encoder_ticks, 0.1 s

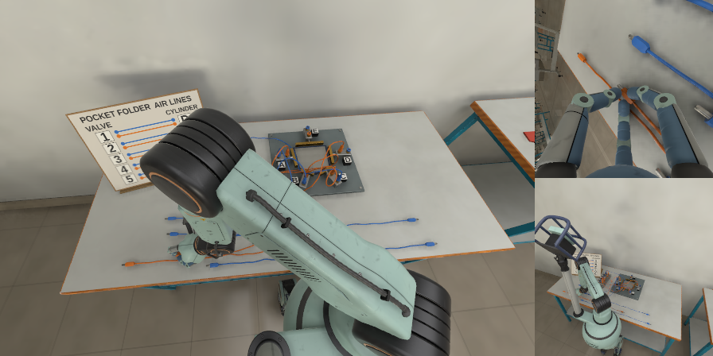R joints -57 53 125 152 44 -5, 189 490 821, 3 71 -70, -2 -70 -71, 11, tips 0 -13 147, 12 7 147, -12 7 147. Torso joints 315. Base. Head -5 60. Camera 35 204 1551, 50 -4 -87, -9 -100 0
1402,2652,3468,3783,2546,1989,11,0,-13,147,12,7,147,-12,7,147,315,0,0,2048,1991,2730

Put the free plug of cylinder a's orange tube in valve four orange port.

1402,2656,3466,3784,2547,1988,1,0,-7,144,5,3,143,-5,3,143,315,0,0,2048,1991,2729
